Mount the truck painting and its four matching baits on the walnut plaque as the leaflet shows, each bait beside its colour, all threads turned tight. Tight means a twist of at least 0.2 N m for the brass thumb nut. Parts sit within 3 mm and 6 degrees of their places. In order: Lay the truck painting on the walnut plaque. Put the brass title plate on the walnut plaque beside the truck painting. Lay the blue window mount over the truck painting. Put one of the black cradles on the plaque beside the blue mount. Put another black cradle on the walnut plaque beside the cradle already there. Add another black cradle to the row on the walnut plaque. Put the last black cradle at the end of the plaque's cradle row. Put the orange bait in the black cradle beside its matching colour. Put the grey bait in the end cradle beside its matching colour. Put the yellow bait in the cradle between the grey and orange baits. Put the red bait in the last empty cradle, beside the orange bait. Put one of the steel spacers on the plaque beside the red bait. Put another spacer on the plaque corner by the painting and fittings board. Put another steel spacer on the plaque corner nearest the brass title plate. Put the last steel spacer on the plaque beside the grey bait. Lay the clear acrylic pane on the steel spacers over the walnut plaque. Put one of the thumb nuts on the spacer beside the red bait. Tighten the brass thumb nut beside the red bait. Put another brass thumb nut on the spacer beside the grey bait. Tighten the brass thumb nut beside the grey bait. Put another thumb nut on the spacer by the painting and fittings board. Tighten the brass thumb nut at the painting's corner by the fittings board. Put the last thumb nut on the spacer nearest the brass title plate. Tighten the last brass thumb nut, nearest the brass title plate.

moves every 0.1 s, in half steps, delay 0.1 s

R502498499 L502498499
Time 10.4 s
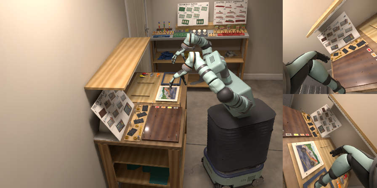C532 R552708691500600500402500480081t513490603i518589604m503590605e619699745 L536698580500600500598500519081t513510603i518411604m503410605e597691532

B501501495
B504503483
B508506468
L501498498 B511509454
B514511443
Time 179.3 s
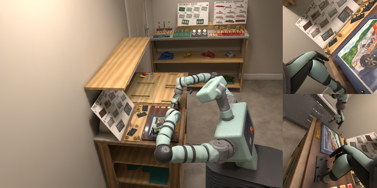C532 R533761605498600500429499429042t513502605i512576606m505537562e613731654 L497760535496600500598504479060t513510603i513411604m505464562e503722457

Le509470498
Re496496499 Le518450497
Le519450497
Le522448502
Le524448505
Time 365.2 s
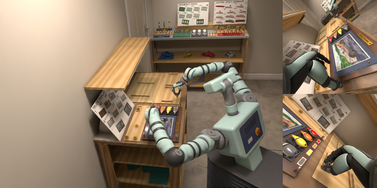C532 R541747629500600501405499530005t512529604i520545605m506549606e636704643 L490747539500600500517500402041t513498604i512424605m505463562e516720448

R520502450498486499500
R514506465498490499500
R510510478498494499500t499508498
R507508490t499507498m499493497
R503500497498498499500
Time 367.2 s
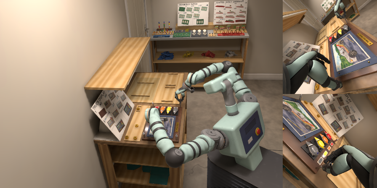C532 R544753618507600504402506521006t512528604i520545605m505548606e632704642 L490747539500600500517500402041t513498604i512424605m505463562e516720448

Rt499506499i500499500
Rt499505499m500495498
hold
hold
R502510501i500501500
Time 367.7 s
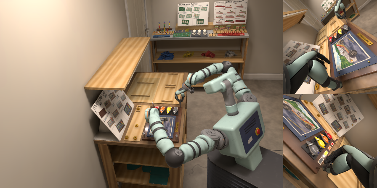C532 R544753618507600504402506521005t512528605i520544605m505549606e632704642 L490747539500600500517500402041t513498604i512424605m505463562e516720448

R502526501
R502532499
R504534501
R504528501t499507498i500499499
R504518501t499505499
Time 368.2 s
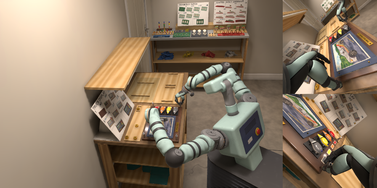C532 R544761618507600504402506521006t513528605i520545605m505549606e631707644 L490747539500600500517500402041t513498604i512424605m505463562e516720448

R504508501t499506498
Rt499507498m500494497
Rt499508497i499499500
Rt499509497i499498500m500493497
Rt499505498i500499500m500495498
Rt499502500m500498500
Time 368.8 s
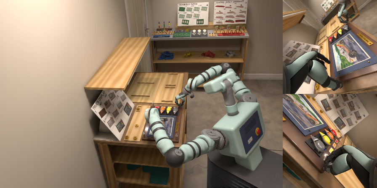C532 R544763618507600504402506521005t513529604i520544605m506549606e631708644 L490747539500600500517500402041t513498604i512424605m505463562e516720448

Rt500499500i500501499m499500500
Rt500499500i500502500m499501500
Rt500498500i500503500m500502500
Rt500498500i500503500m500503500
Rt500494500i500508500m500507499
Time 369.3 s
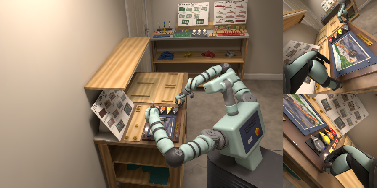C532 R544763618507600504402506521009t514526605i520546605m505551606e631708644 L490747539500600500517500402041t513498604i512424605m505463562e516720448

Rt499494499i500510500m500507499
Rt499496500i500509501
R502498499
hold
R502492501
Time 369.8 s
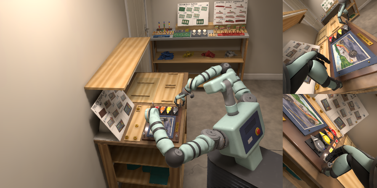C532 R544763618507600504402506521024t513521605i520557605m506558605e631708644 L490747539500600500517500402041t513498604i512424605m505463562e516720448

R502484501
R502480499
R502480499
R504484501
R504488501
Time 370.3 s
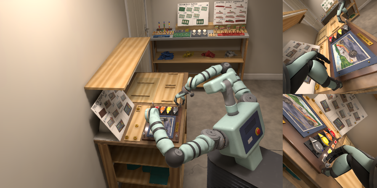C532 R544760618507600504402506521024t513521605i520557605m506558605e631707643 L490747539500600500517500402041t513498604i512424605m505463562e516720448

hold
hold
R502496499
hold
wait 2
R504484501
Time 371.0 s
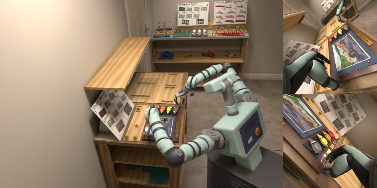C532 R544759618507600504402506521024t513521605i520557605m506558605e631706643 L490747539500600500517500402041t513498604i512424605m505463562e516720448

R502470501
R502460499e499482489
R504454499
R504456499
R502464501
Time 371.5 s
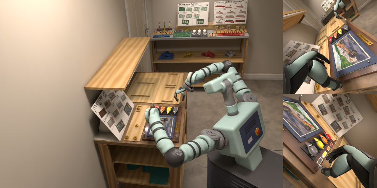C532 R544749618507600504402506521024t513521605i520557605m506558605e633702641 L490747539500600500517500402041t513498604i512424605m505463562e516720448

R502472501
R502478501
hold
R504494499
R504496499
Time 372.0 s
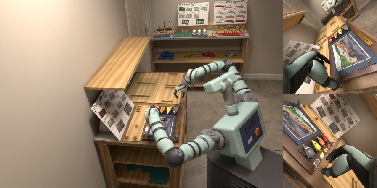C532 R544745618507600504402506521024t513521605i520557605m506558605e633700640 L490747539500600500517500402041t513498604i512424605m505463562e516720448

hold
hold
B503496503
B507490509
B512483515
B517476520
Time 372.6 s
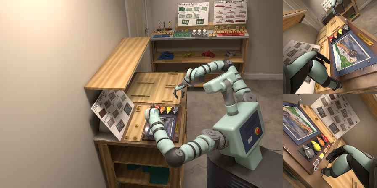C532 R542744619507600504402506519024t513521605i520557605m506558605e631700645 L490747539500600501519501402041t513498604i512424605m505463562e518720450

B522470526
B527464531
B531459535
B534455539
B536452542
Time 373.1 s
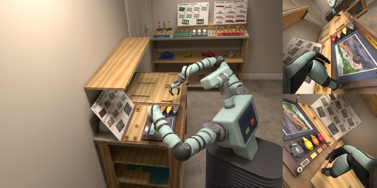C532 R534744632506600505400506508024t513521605i520557605m506558605e617700669 L491747547500600500530500405041t513498604i512424605m505463562e530720462

B539449545
B541447547
B541445548
B541446547
B541447546
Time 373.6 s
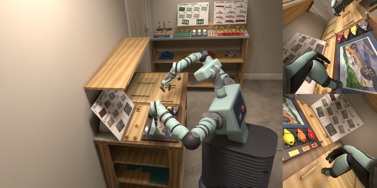C532 R517745649505600506401506490024t513521605i520557605m506558605e593700700 L491747558500600500547500412041t513498604i512424605m506463562e544720481

B539448545
B537451543
B535454540
B531458536
B527464532
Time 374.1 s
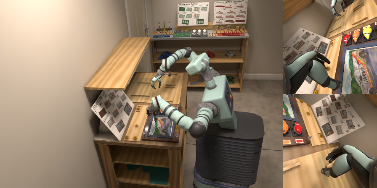C532 R500745662504600506404506474024t513521605i520557605m506558605e567700724 L489747568500600500561500421041t513498604i512424605m505463562e554720500

B523469527
B518475521
B513482516
B508489510
hold
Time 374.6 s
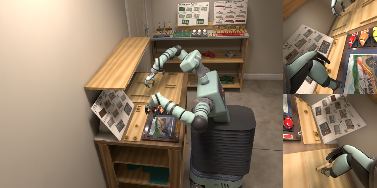C532 R490745668504600507406506465024t513521605i520557605m506558605e553700734 L487747572500600500568500426041t513498604i512424605m505463562e558720509

hold
hold
hold
hold
hold
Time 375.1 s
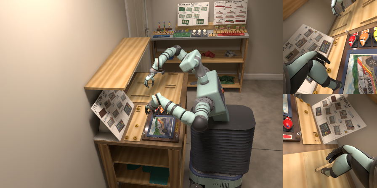C532 R490744667503600507406506465024t513521605i520557605m506558605e553700734 L487747572500600500568500426041t513498604i512424605m505463562e558720509

hold
hold
hold
Rt500497500i500505501m500497498
Rt500487501i498515502m499486488
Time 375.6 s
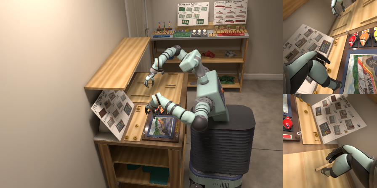C532 R490744667503600507406506465024t513521605i520557605m506558605e553700734 L487747572500600500568500426041t513498604i512424605m505463562e558720509

Rt500477500i496524500m499480474
Rt500473498i496524498m499482466
Rt500479498i495518497m500493473
Rm501500484
Ri497504499m501500492
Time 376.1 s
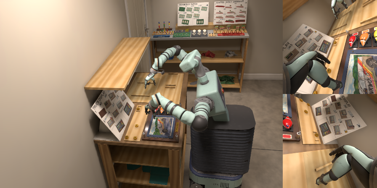C532 R490744667503600507406506465057t513492604i515587605m504537568e553700734 L487747572500600500568500426041t513498604i512424605m505463562e558720509

hold
hold
R501490517498504501500m500500499 L498486514502498499500t500503500i500497500
R500484537494506500500 L493478531505494497500t500508500i500491500
R499492562490510499500 L487488554507488498500t500512499i500487499
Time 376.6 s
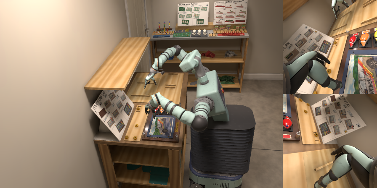C532 R490743670503600505406505467060t513489603i513588604m505536563e555701737 L486746574501600502569501427044t513499604i512423605m506463562e555719510

R499502583487516501500 L481502576509484496500t500510499i501491498
R497512597485518502500 L474510590512480493500
R498516603483520501500 L472512598514480494500
R497518607483522501500 L472514600514480494500
R497518607483520501500 L472516598514478494500
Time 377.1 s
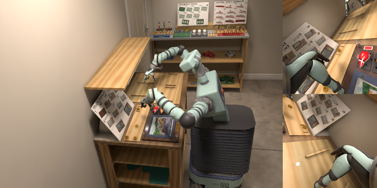C532 R488746694502600491402500482060t513489603i513588604m505537563e568710753 L480748597506599512580503440059t513510603i513415605m505463562e536719519

R497518605483520501500 L474516599514478494500e428498556
R499518606483520501500 L474516599516478494500
R499518606483520501500 L472514598516478494500
R497518605483520501500 L472516598516478496500
R497518599483520501500 L473516594514478496500
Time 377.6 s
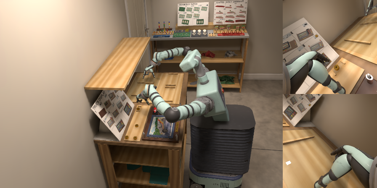C532 R487752723497596473400498501060t513489603i513588604m505537563e582718761 L472753625509596527591503458059t513511603i513415605m505463562e517719537

R499518593485520500500 L475514589514480496500
R499518583487518501500e511508505 L478512579514482496500
R499518570489514501500 L481514567511484497500
R499518556491512502500 L485518552509488498500
R499520541493510502500 L489522538507490498500
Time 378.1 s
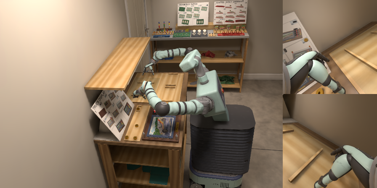C532 R486758747492592461402498518060t513489603i513588604m505537563e587721764 L465758648509592538597502474059t513511603i513415605m505463562e507722554

R501520525496506501500 L494524521504494499500
R503518513 L498520508
R501508502 L500510500502498501500
hold
hold
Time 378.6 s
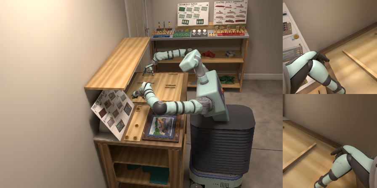C532 R485763752490591459402499521060t513489603i513588604m505537563e587722764 L463763653508591541598501478059t513511603i513415605m505463562e505724557

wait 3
R501494496
R500494494 L502496499
R501496496
hold
hold
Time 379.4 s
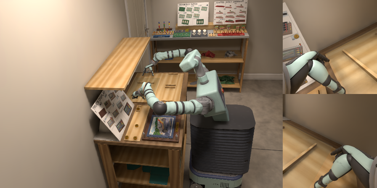C532 R485763752490591459402499521060t513489603i513588604m505537563e587722764 L463763653508591541598501479059t513511603i513415605m505463562e505724557

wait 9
R499510496 L499512496
R497524495 L497524495e497510503
R498526493 L499526498
R500522492 L502520501
R501512490500502500500 L503514505
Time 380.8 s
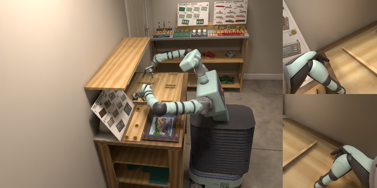C532 R485768751490591459402499521060t513489603i513588604m505537563e586723764 L463768653508591541598501479059t513511603i513415605m505463562e505726558

R499500489 L502504507
R500496492 L503498503
hold
L502496499
hold
